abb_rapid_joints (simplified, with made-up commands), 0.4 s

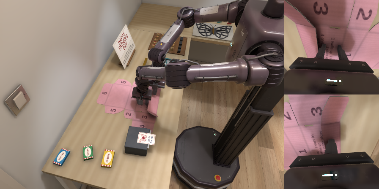R joints 73 14 -107 75 -66 -11 61, 462 -44 29, 1 0 -100, -100 0 -1, 0. L joints 81 9 -126 64 -44 12 62, 526 40 15, 1 -17 -99, 100 1 1, 40. Torso joints 797. Base. Camera 393 814 939, 12 -67 -74, -98 -20 2
T_ROB_R: MoveAbsJ [73.3,14.0,-106.5,75.1,-66.0,-10.8,61.0], v10, fine, tool0;
T_ROB_R: g_MoveTo 0.0;
T_ROB_L: MoveAbsJ [81.3,9.1,-125.7,63.9,-43.9,11.9,62.2], v10, fine, tool0;
T_ROB_L: g_MoveTo 39.8;
Set_torso [797.2];
Set_base [0.0,0.0,0.0];

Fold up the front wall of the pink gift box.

T_ROB_R: MoveAbsJ [75.8,17.9,-105.6,86.1,-69.2,-12.3,67.7], v150, fine, tool0;
T_ROB_L: MoveAbsJ [80.2,8.9,-126.0,63.5,-43.0,11.5,61.8], v20, fine, tool0;
Set_base [0.1,0.1,0.1];
